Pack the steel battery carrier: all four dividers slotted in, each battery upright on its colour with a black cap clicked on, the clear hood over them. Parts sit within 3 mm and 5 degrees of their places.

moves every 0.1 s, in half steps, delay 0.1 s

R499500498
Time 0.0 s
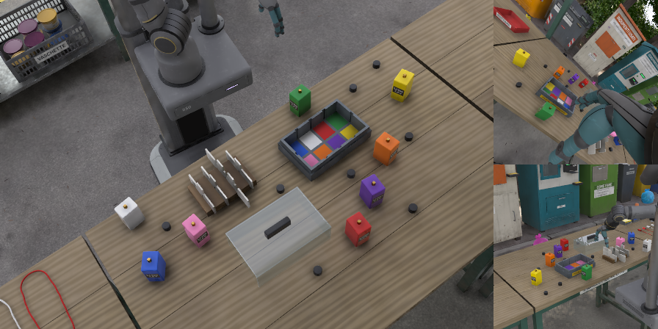C558 R492751515500600500546500411081t513490603i520589604m505590605e399710540

hold
Ri501500500
Rm501500500
Ri502500500m502500500
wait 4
R500498494500502500500i500499500
R492494477500510500500t500506501i500491501m500494500
R483490451500522500500t500511501i500486501m500488500
R471490421500536500500t500512501i500486501m500488500
R464492395500548500500t500512500i500488500m500488500
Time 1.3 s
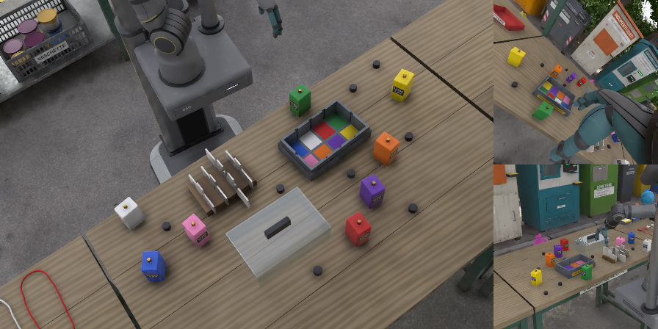C558 R491750512500600500541500409074t513495604i520580605m505584605e400710540

R457494379500556500500t500511500i500489500m500488500
R453496369500560500500t500512500i500490500m500488500
R453498365500562500500t500512500i500488500m500488500
R450498360500566500500t500511500i500492500m500488500
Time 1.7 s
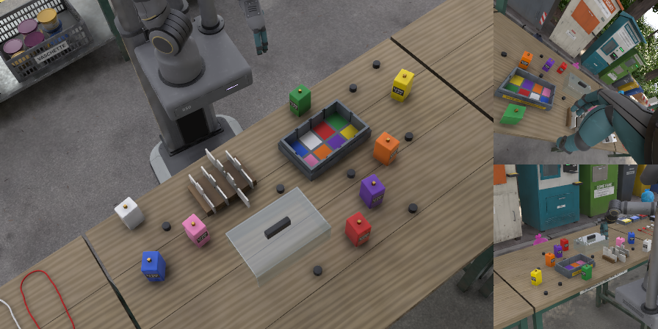C558 R485749495500600500515500401049t513507605i520567606m505571605e404709541

R449498355498568499500t500510500i500494500m500495500
R449502355498568499500t500503500i500496500m500495500
R453520363498562501500t500504500m500496500
R457542377499556502500t500502499i500497499m500497499
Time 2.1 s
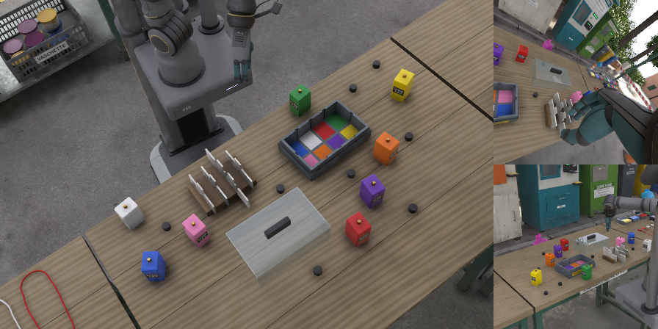C558 R475749468500600501470501405025t513520605i520557606m505559605e415707536

R464568397500546500500t500507499i500496499m500496499
R470586418498538499500t500501500i500499500m500499500
R474596432498532499500t500504500i500499500m500498500
R476600439498530499500t500499500i500502500m500501500
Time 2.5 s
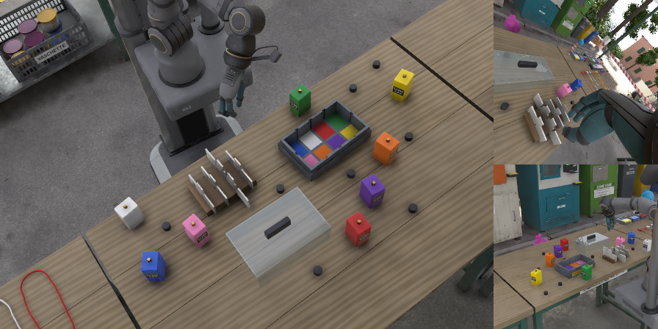C558 R469757450500600501444501417017t513524604i520553605m505555605e426707527

R478602439500528500500t500499500m500501500
R478602439500528500500
R478600439500528500500
R480598442498526499500
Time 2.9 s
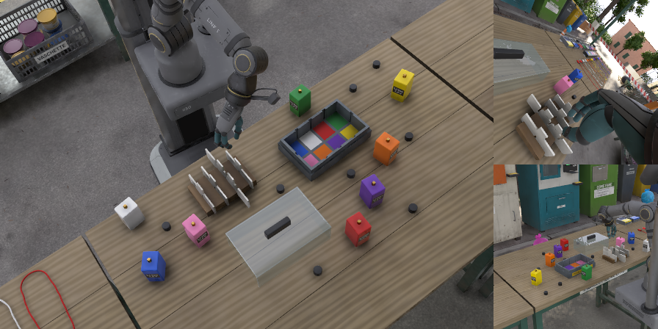C558 R464777438500600501428500430019t513524604i520555605m505555605e434710518

R483586453498522499500
R487568467498516499500
R492540483
R496518493
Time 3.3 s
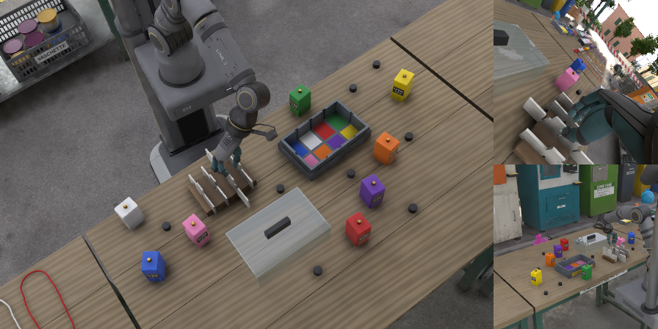C558 R461793429500600500419500441019t513524604i520555605m505555605e442716508

R499504498500500500500
hold
hold
R496512501
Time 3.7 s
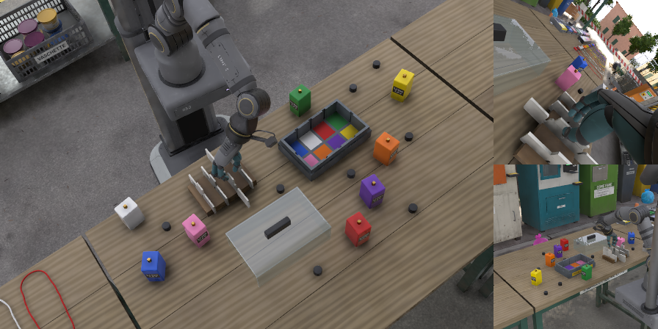C558 R461795428500600500418500442019t513524604i520555605m505555605e443717507

R493524502
R493534502
R496532501
R498522499
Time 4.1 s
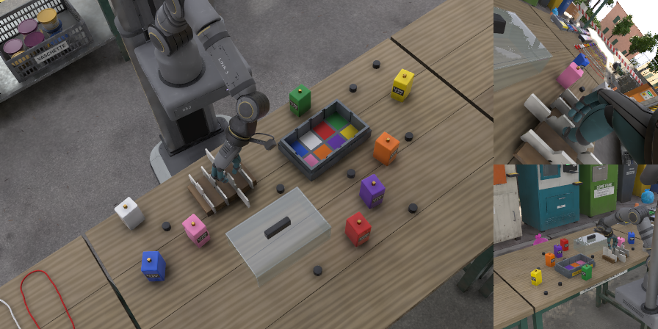C558 R460799428500600500418500442019t513524604i520555605m505555605e443717506

R498510499
hold
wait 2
Rt500502500i500498500m500498500
Rt500504500i500496500m500496500
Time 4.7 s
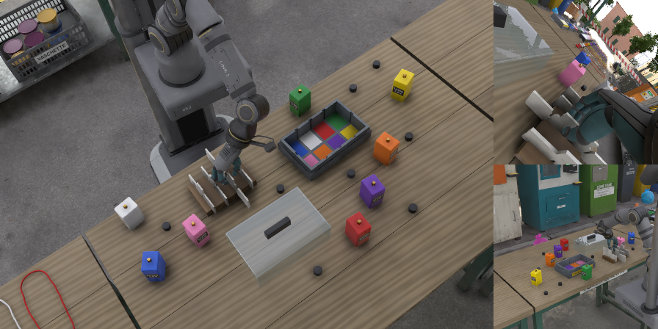C558 R460801428500600500418500442019t513524604i520555605m505555605e444718506

Rt500504500m500496500
Rt500504500i500496500m500496500
Rt500504500i500496500m500496500
Rt500504500i500496500m500496500
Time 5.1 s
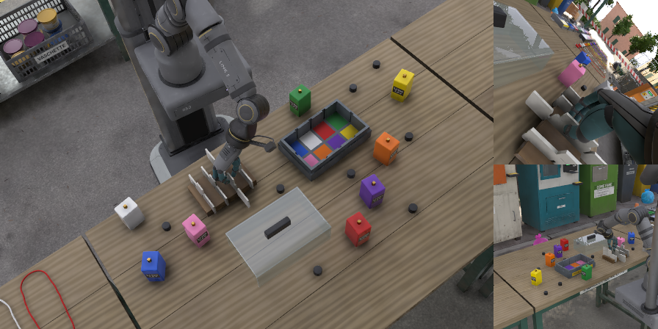C558 R460801428500600500418500442011t513528604i520551605m505551605e444718506

Rt500504500i500496500m500495500
Rt500504500i500495500m500495500
Rt500504500i500495500m500495500
Rt500501500i500497500m500499500
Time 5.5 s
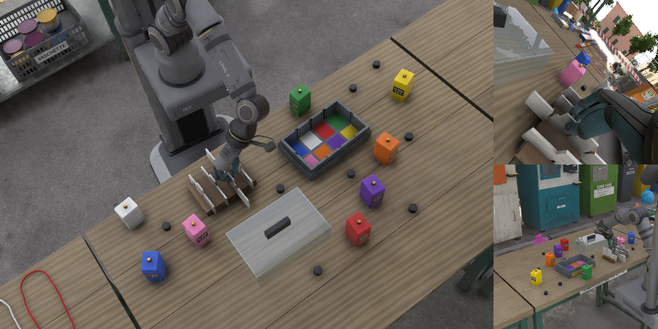C558 R460801428500600500418500442002t513531605i520546606m505546606e444718506

Rt500505498i499499499m500499499
Rt501509496i499498498m500497497
R498498499m500497498
R499478498t501509497i499496498m500496498
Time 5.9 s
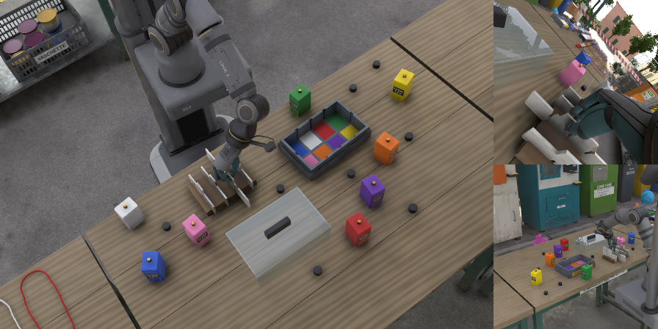C558 R460801428500600500418500442000t513533604i520546605m506545605e444718506

R499454498
R501426498t500508498m499495498
R504408501500498500500i499496499
R524402511500484500500
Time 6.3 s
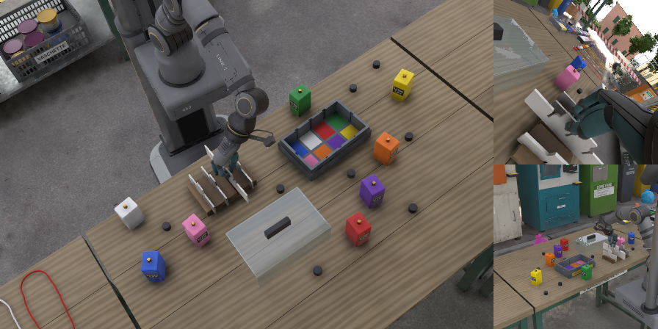C558 R460795428500600500418500442000t513533604i520545605m506545605e442717507

R549410525500466500500
R581438543500444500500
R604468556500430500500
R619490563500420500500
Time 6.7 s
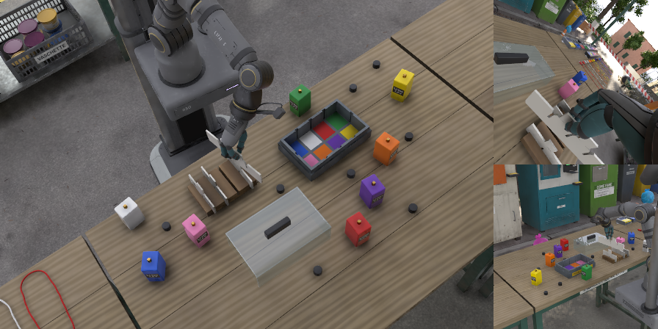C558 R470778433500600500434500425000t513533604i520545605m505545605e438713514

R622498566502416501500
R623500564500416500500
R621500563501416498500
R621504563501418498500
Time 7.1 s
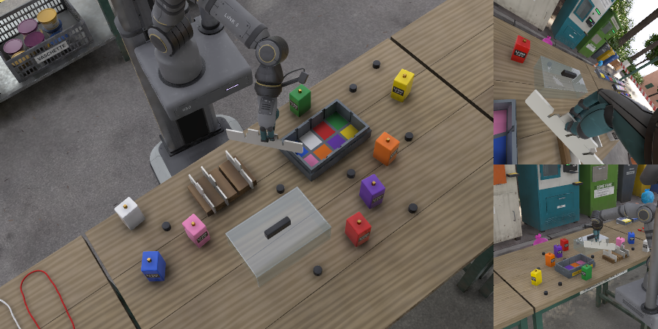C558 R491778445499600500478500402000t513533604i520545605m505545605e436711519

R619506563502418499500
R613514561500422500500
R605522554501428498500
R596528549501434498500
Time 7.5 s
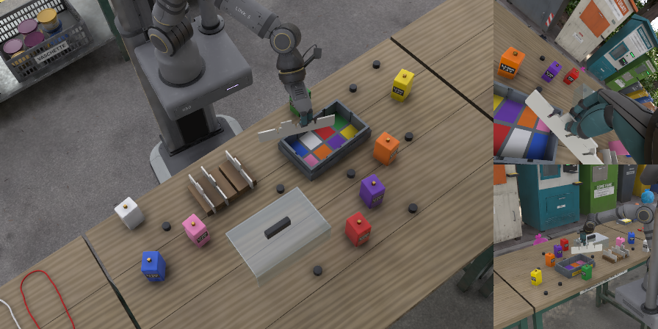C558 R510779455499600500522500402000t513533604i520545605m505545605e438711520

R587530545501440498500
R565532534501454498500
R542534521501470498500
R519524508
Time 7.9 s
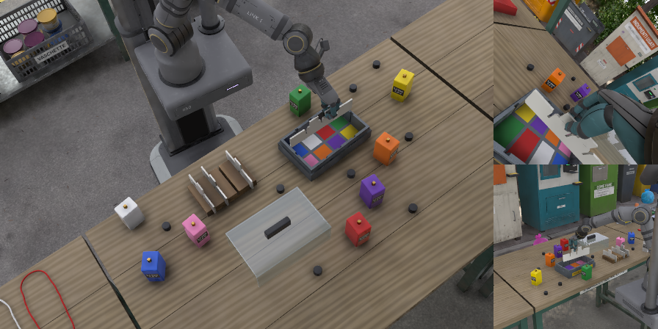C558 R527785464500600500558500419000t513533604i520545605m505545605e442713518

R506512502
hold
hold
hold
hold
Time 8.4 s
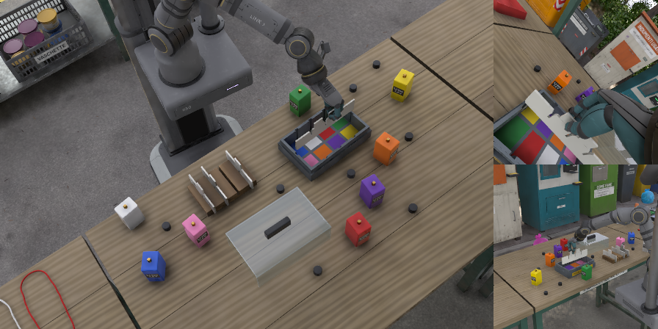C558 R529788464500600500561500421000t513533604i520545605m505545605e444714516

hold
R497498497
hold
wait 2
R496502499499498498500
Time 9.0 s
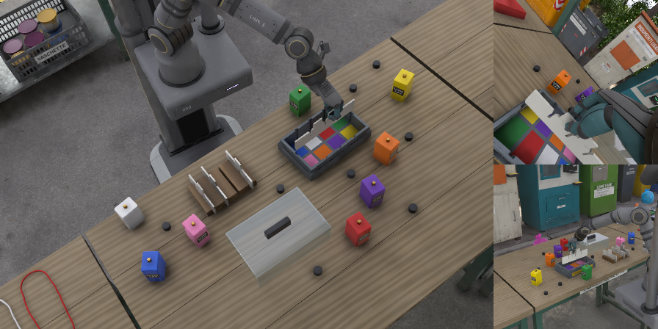C558 R528787464500600500561500421000t513533604i520545605m505545605e444714516

R496508499495496494500
R496518499
R498524499497496497500
R497524497
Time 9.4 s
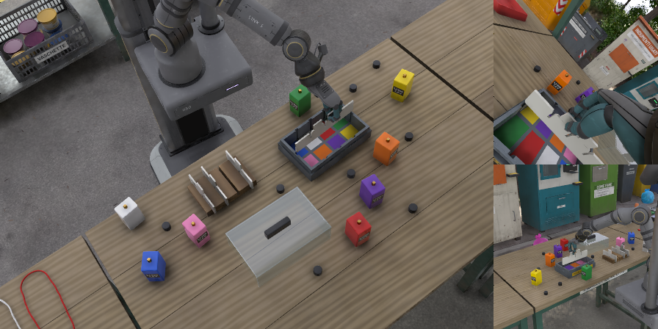C558 R528789464503600498562497422000t513533604i520545605m505545605e443713517

R493518494
R497516497499500504500
R502514501496500507500
hold
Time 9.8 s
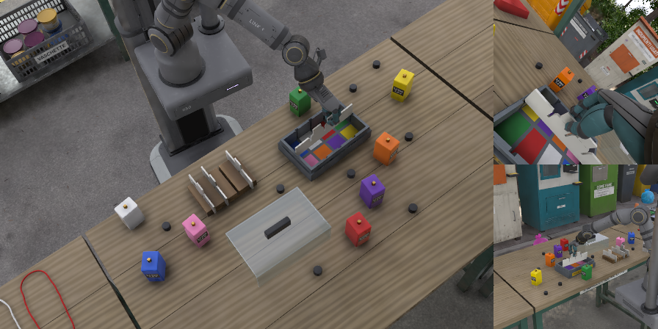C558 R528793464502600497563497422000t513533604i520545605m505545605e444714517

R502504501497500503500
R498500499
hold
hold
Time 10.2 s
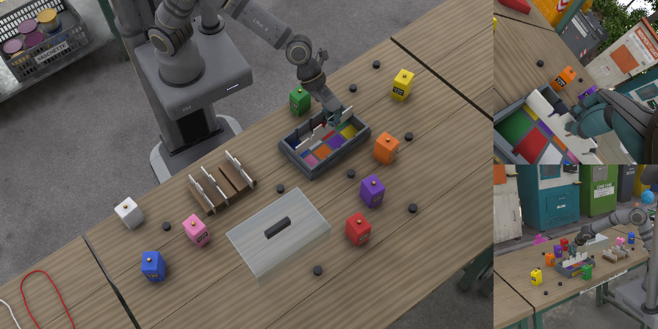C558 R528794464500600495563497422000t513533604i520545605m505545605e446715517

R500510500498500501500
R500524500
R500536500498500501500
R498536499
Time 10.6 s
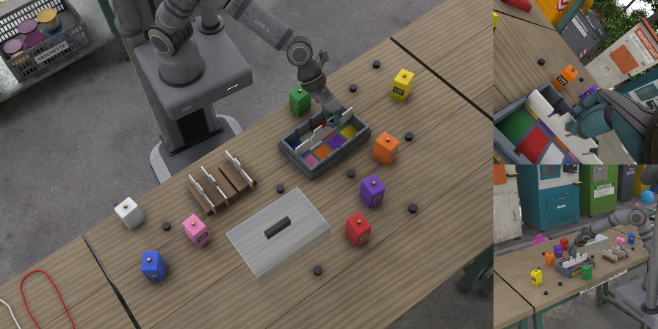C558 R528797464499600494563496423000t513533604i520545605m505545605e447715517

R498532499
R498524499
R498514499
hold
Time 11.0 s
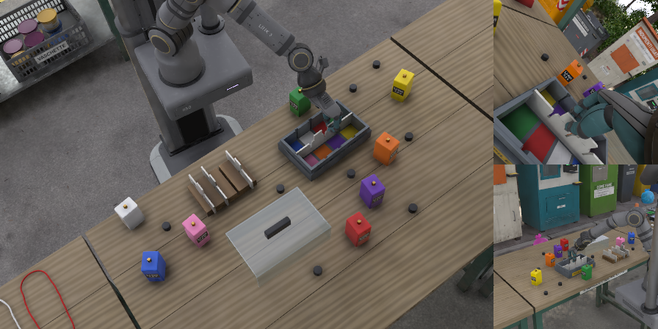C558 R528802464499600494563496423000t513533604i520545605m505545605e449716516

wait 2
Rt501504499i500498499m500498499
Rt500499500i500499500m500499500
Ri500501500m500501500
Rt500498500i500502500m500502500
Rt500498500i500503500m500503500
Rt500497500i500503500m500503500
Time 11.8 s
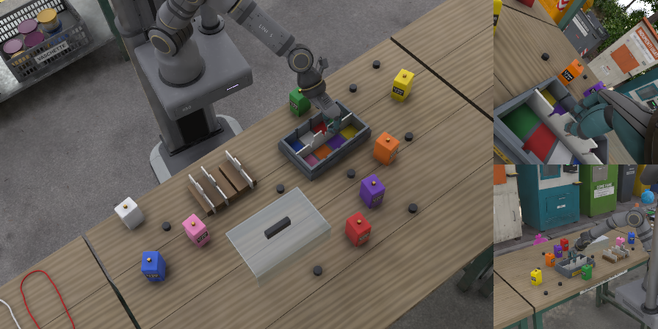C558 R528802464499600494563496422003t513531605i520547605m505547605e450717517

Rt500493500i500507500m500508500
hold
Ri500505500
hold
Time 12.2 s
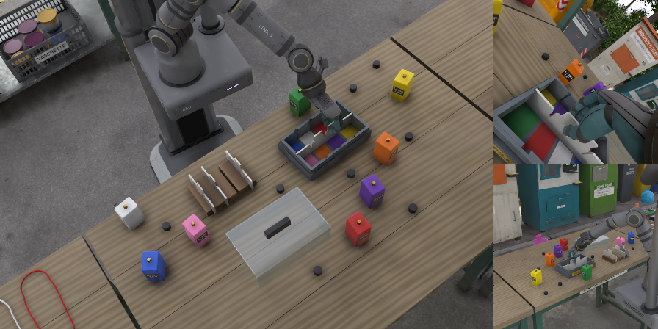C558 R528803465499600494563496422013t513527605i520552605m505552605e450717517

hold
hold
R499484498
R499458498
R499426498
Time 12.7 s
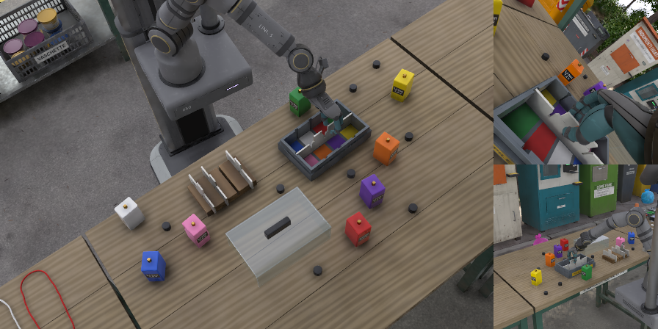C558 R528802464499600494563496423019t513524605i520555605m505555605e449716517

R498398499
R482388490500510500500
R454396474500526500500
R420424453502544501500
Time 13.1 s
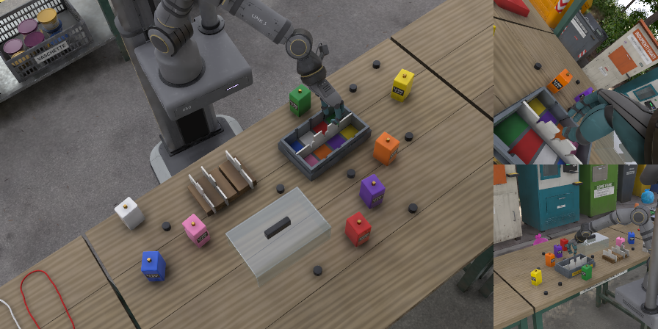C558 R528787464499600494562496422019t513524605i520555605m505555605e443713518

R394456437502558499500
R377484428502568499500
R372496426502572499500
R370500426502572499500
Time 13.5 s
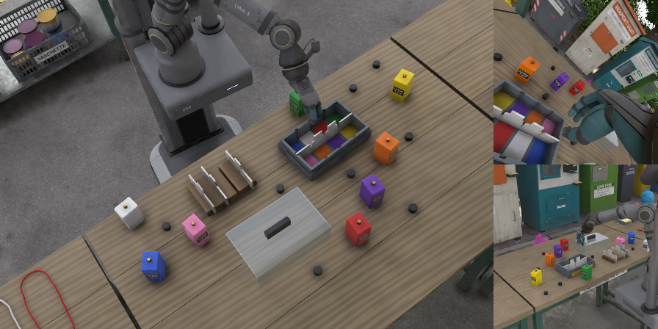C558 R514777456498600495540496408019t513524605i520555605m505555605e436710521

R370500424502572499500
R368500423502572499500
R370500424502572501500
R370500426502572501500
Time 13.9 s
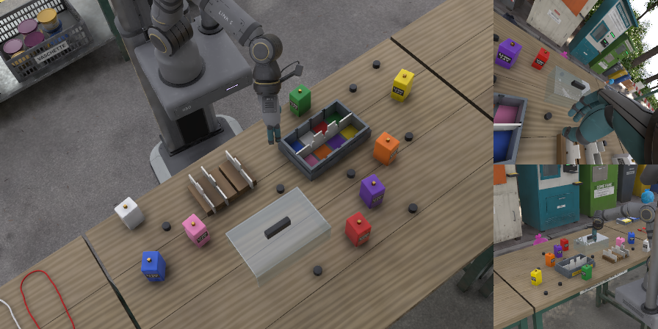C558 R491777444498600498497498400019t513524605i520555605m505555605e433710521

R370500426501572498500
R370500426501572498500
R370500426499572498500
R379514431501568498500
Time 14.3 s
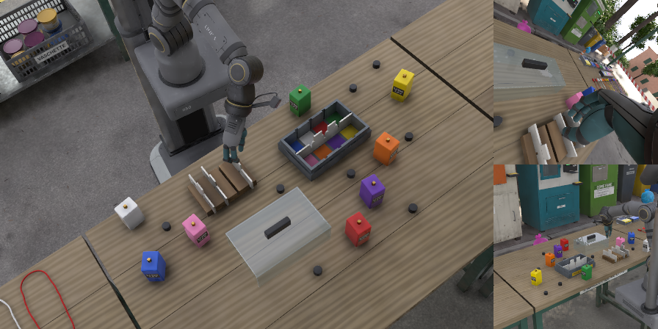C558 R468777431499600500454499411019t513524605i520555605m505555605e434711516

R391538438500560500500
R420568453500544500500
R454592472498526499500
R483598489
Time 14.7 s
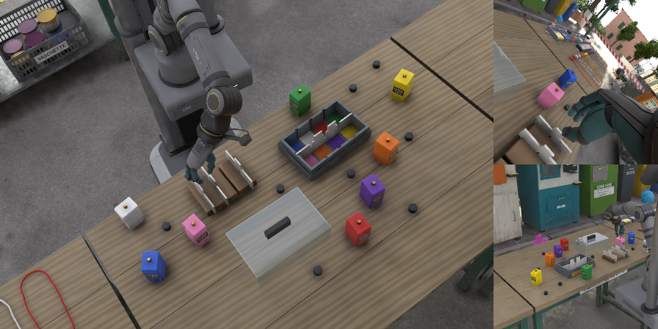C558 R445782418500600501421500439019t513524605i520555605m505555605e437715507

R494588498
R498562499
R500532500
hold
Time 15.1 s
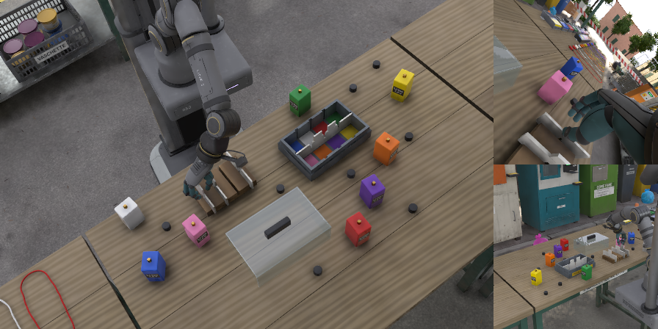C558 R443798417500600500418500443019t513524605i520555605m505555605e440719502

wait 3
R500500500
hold
R502500501
hold
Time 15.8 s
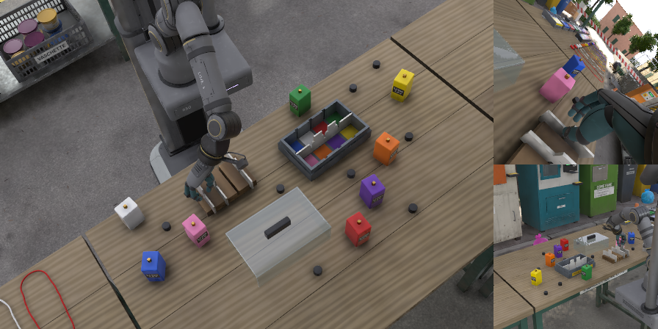C558 R443799417500600500418500443019t513524605i520555605m505555605e441719502

R500500500
hold
hold
R499514502
R499526502
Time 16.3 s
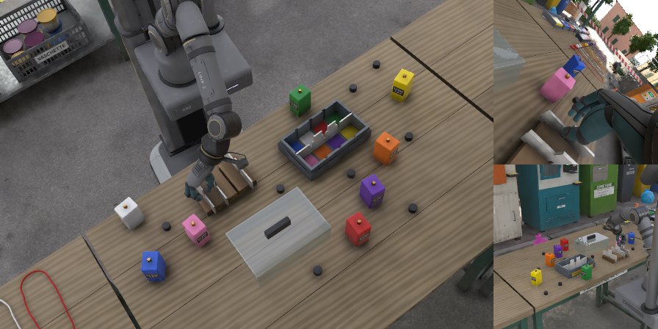C558 R443799417500600500418500443019t513524605i520555605m505555605e441719502

R499536502
R498534499
R498524499
hold
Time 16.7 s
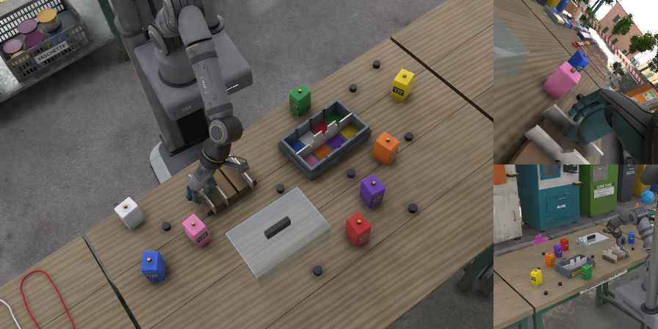C558 R443805417500600500418500443019t513524605i520555605m505555605e442720500

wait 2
Rt500503500i500497500m500497500
Rt500506500i500495500m500495500
Ri500495500m500495500
Rt500505500i500494500m500494500
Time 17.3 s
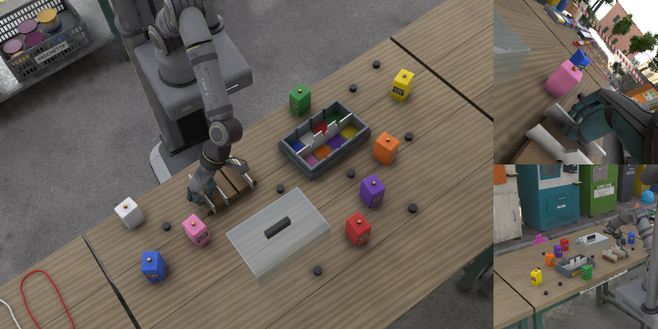C558 R443806417500600500418500443017t513525605i520554605m505554606e442721500

Rt500505500i500494500m500494500
Rt500505500i500494500m500494500
Rt500505500i500494500m500494500
Rt500502499i499498499m500499499
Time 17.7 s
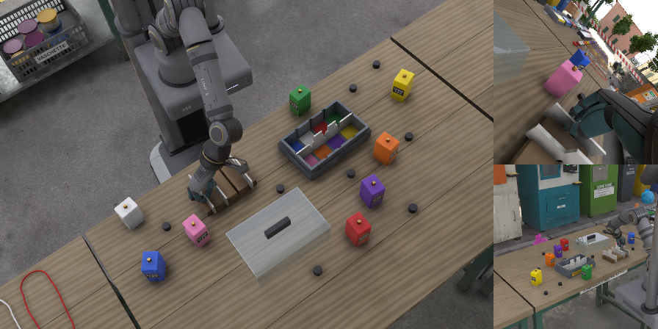C558 R443806417500600500418500443002t513532605i520546606m505546606e442721500

Rt501507497i499497498m500498498
Rt501509496i498496497m500497497
R500496500i499498498
R500478500
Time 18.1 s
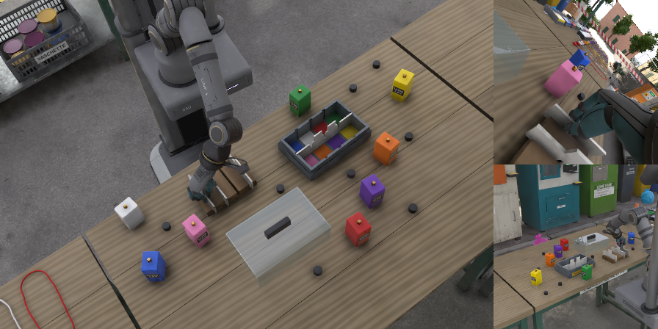C558 R443806417500600500418500443000t513532604i520544606m506545605e442721500

R499456498
R499428498t501507498
R502410499
R524400509
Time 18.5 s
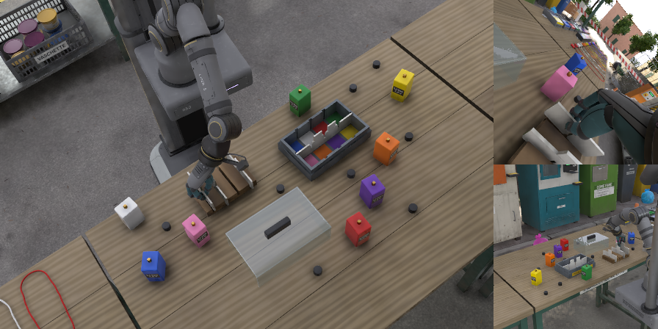C558 R443800417500600500418500443000t513533604i520546605m506546605e441719502

R552408522
R589436539502498501500
R612468550
R627490557
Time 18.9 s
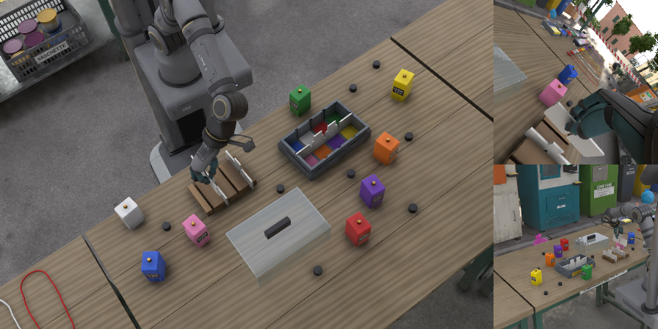C558 R451784420500600500418500442000t513533604i520546605m506546605e440716507

R631500558500498500500
R633500558
R633502558500498500500
R629504557500498500500
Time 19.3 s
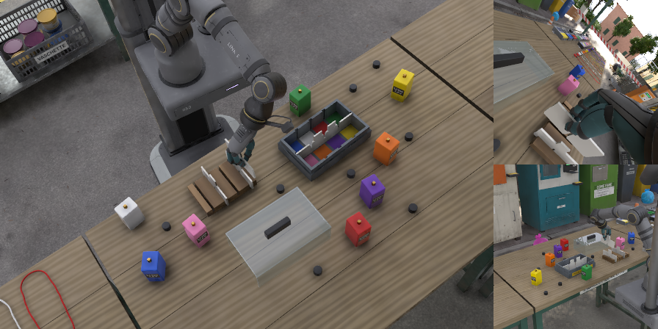C558 R474783430500600500419500441000t513533604i520546605m506546605e447718508

R625508556
R618514552500496500500
R611520548
R603526545
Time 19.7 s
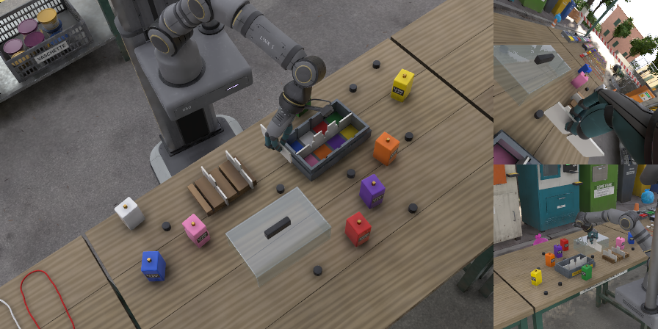C558 R497784440500600500420499440000t513533604i520546605m506546605e457725508

R596530543
R574534532501498498500
R548536521
R524526509
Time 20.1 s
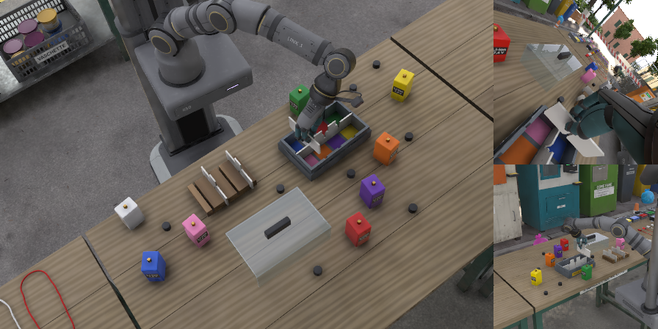C558 R513788447499600500420499440000t513533604i520546605m506546605e467735508

hold
hold
hold
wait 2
R496498499
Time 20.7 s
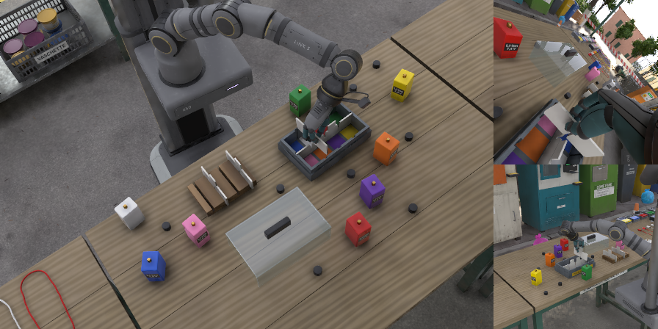C558 R518792449500600500421500439000t513533604i520546605m506546605e469738508

R495496496
hold
hold
R498498499
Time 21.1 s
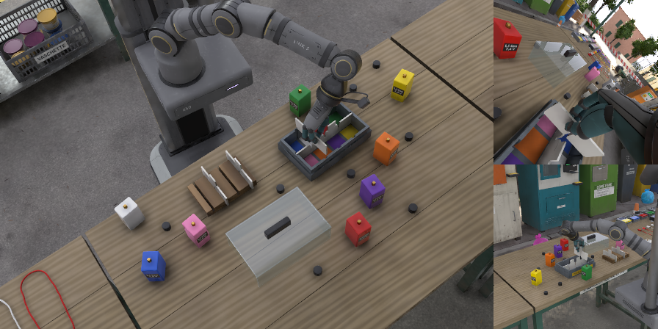C558 R517792449500600500421500439000t513533604i520546605m506546605e469738508

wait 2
R499504502497500503500
R501508504494498507500
R501520504493498508500
R499528502496498505500
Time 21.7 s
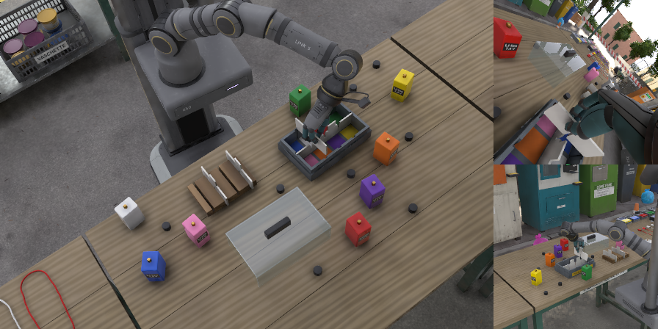C558 R517793450498600498421497439000t513533604i520546605m506546605e470738508

R496528501
R495520503502500501500
R498514501505500504500
R501512496510500507500
